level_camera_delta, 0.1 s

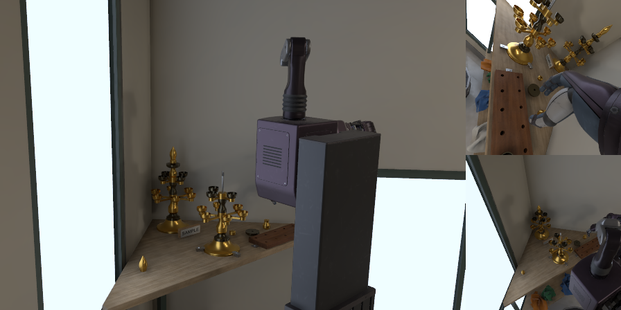R 207 560 1860, 0 100 0, -100 0 -5, 50, tips 12 8 104, 20 70 105, 5 70 106, -9 34 55, -18 33 50. Base. Camera 704, 0 20 98, 100 -2 0

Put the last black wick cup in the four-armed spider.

R548531513500502500501t500500500i500500500m500500500r500500500l500500500 B500500500
